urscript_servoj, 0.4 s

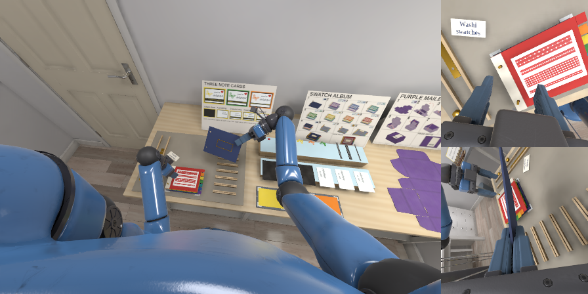R joints -7 31 74 58 -114 144, 531 17 225, -36 74 -57, 76 -12 -64, 6. L joints 24 -10 124 7 -104 -54, 378 320 107, 20 -3 -98, -52 -85 -8, 62. Torso joints 730. Base. Head 11 57. Camera 99 14 843, 53 11 -84, 20 -98 0
servoj([-0.1276, 0.5447, 1.2996, 1.0185, -1.9906, 2.5062]) # right
rq_move(238) # right
servoj([0.4154, -0.1816, 2.1706, 0.1172, -1.8133, -0.9385]) # left
rq_move(87) # left
set_torso([0.730])
set_base([0.000, 0.000, 0.0000])
set_head([0.1994, 0.9991])

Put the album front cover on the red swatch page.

servoj([-0.1825, 0.4605, 1.3256, 1.1484, -1.9445, 2.7587]) # right
rq_move(254) # right
servoj([0.4083, -0.1631, 2.2020, 0.1751, -1.7841, -1.2018]) # left
set_base([0.000, 0.000, -0.0002])
set_head([0.1981, 0.9994])
